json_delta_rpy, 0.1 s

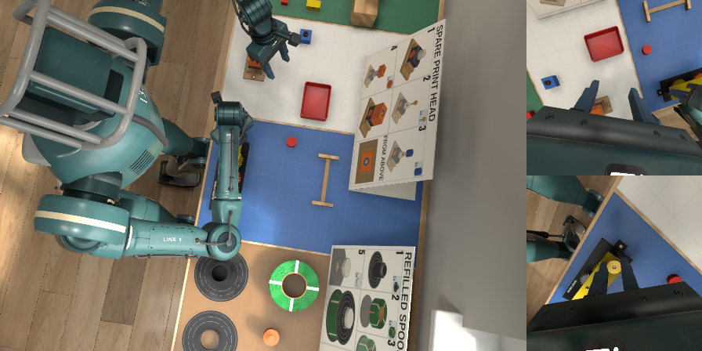R 288 102 62, 0 0 -100, 64 77 0, 22. L 379 290 175, 31 -17 -94, -49 -87 -1, 54. Base. Camera 424 -274 1368, -3 22 -98, 99 16 1

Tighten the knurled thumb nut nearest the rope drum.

{"right": {"rotation": {"roll": 0.0, "pitch": 0.0, "yaw": -3.9}, "grip": 0.14}}
